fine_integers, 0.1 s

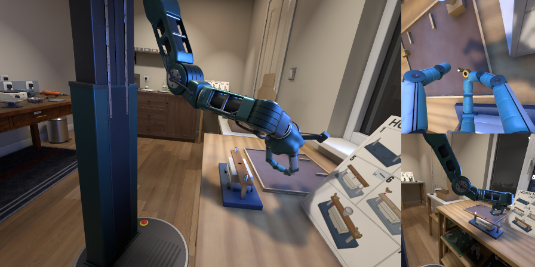R 562 -15 66, 26 39 -88, -48 -74 -47, 26, tips 0 -46 153, 8 4 150, -8 5 150. Base. Camera 463 -604 309, -28 92 -29, 94 32 9
56183,-1466,6584,-25617,7541,-1907,2620,0,-4607,15277,779,450,14985,-791,457,14985,0,0,0

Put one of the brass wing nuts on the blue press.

52483,-781,9963,-25379,7924,-2053,1117,0,-4623,15276,-150,-109,14415,139,-103,14415,3,0,-2
